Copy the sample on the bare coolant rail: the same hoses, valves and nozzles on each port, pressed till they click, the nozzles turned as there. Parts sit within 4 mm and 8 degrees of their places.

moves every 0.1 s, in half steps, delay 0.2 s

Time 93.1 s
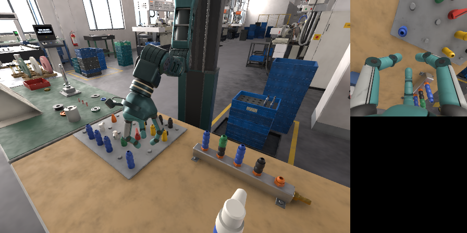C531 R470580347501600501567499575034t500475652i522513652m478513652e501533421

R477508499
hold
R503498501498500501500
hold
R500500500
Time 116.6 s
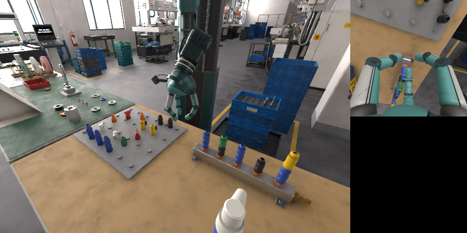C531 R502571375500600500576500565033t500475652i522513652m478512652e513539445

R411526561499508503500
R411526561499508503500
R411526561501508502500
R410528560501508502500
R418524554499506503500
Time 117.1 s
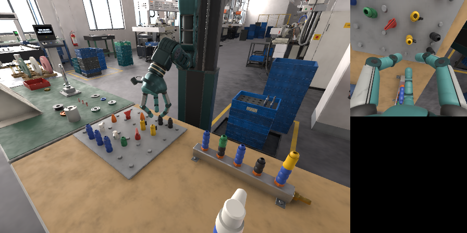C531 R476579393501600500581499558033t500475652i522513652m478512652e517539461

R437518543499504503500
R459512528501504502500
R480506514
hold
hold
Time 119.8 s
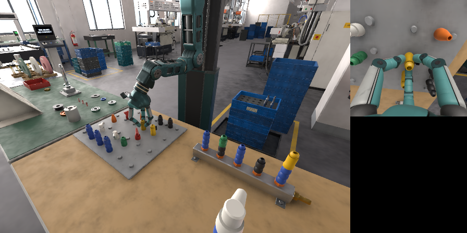C531 R461599402500600500584500555020t500483653i517510653m484509653e521538460

Rt500518490i477487485m522487486
Rm521488486
hold
hold
R500478500
R502454499
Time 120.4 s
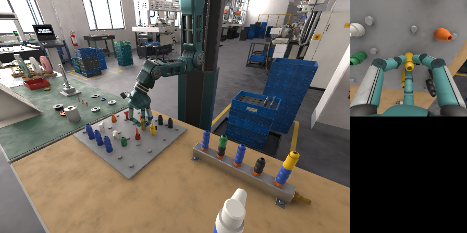C531 R461599402500600500584500555016t500485652i515509652m486508652e521538460

R507430495
R518416490
R536418478t500518490i476486484m523487485
R554432465t500521488i473485481m526485482
R567448453t500523486i471483478m528484479
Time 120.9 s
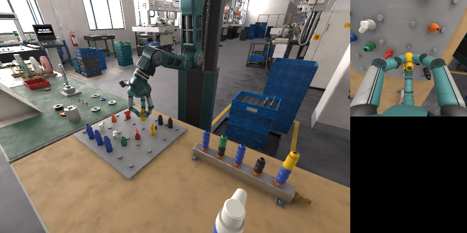C531 R464583401500600500584501555016t500485652i515509652m486508652e521538461

R576460448t500524485i470482477m529483478
R580470447
R582476446
R583482445499502498500
R583484445
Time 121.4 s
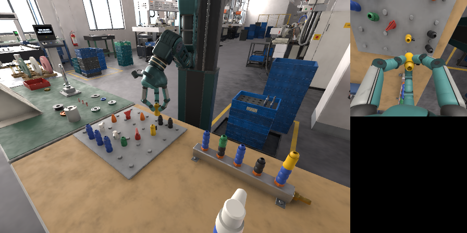C531 R485571387499600500584501555015t500485652i515509652m486508651e513539456

R583484445
R582484446
R583486445t500521487i472484480m527485481
R585486446t500518490i476486484m523487485
R583488448502502499500t500517491i478487486m521488487
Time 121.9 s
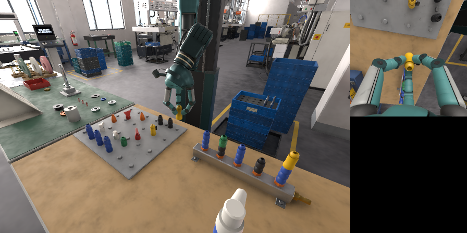C531 R505567374499600499584501554015t500485652i515509652m486508651e513539444

R578492448
R565498457
R546504471t500518490i476486484m523487485
R524506486t500517491i478487486m522488487
hold
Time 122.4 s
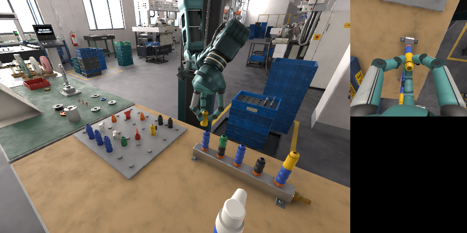C531 R525565361499600500585501553016t500485652i515509652m486508651e520536428

hold
R498498501499500498500
hold
R499502498500502500500
R497516499501508502500
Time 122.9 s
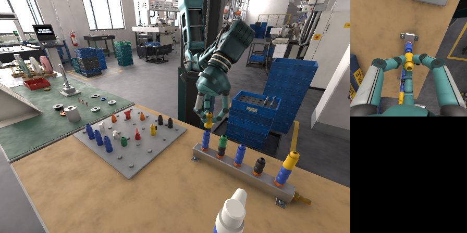C531 R527565360500600500585500553016t500485652i515509652m486508652e521535426

R497528499503514501500
R498530501503510501500
R499522498
R500516500
R500514500
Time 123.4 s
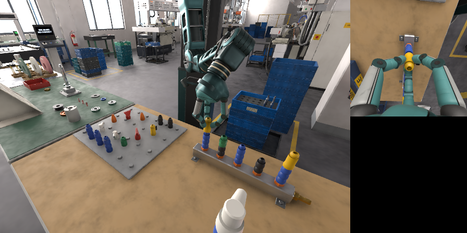C531 R526571360499600501588500547016t500485652i515509652m486508652e521535426

R500516500t500519489i475486483m525486483
R498520501t500522487i472484480m527485480
R498522501t500524485i470483477m530483477
R499522503i470483478m529484478
hold
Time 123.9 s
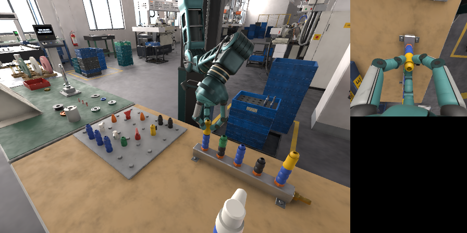C531 R526573360500600501588500547015t500485651i515509651m486508651e521535427

hold
R501500497500500500500
hold
R501502497
hold
R500500500
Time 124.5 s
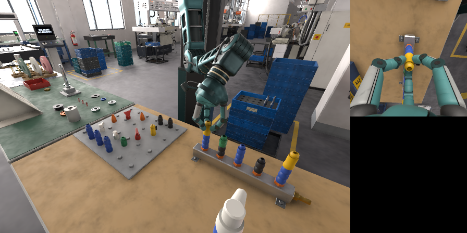C531 R527574360500600501588500547015t500485651i515509651m486508651e521536427

hold
hold
hold
Rt500522487i471484479m528484480
Rt500511495i485492492m515492492
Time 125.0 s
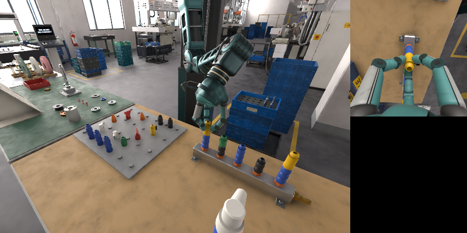C531 R527573360500600501588500547015t500485651i515509651m486508651e521536427

Rt500499500i499500500m501500500
Ri501500500m499500500
Rt500499500i501501500m499501500
Rt500499499i501501499m499501499
Rt500497499i502501499m498501499
Rt500492500i505503500m495503500
Rt500493501i506504501m495503501
Rm497502501
Ri501501501
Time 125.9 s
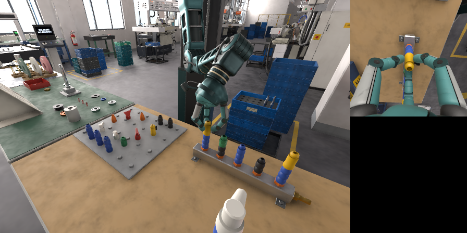C531 R527574360500600501588500547029t500477652i520511651m481511651e521536427

R500486500
R497464499
R480444499500506500500
R452434501502514499500
R423444502502522499500
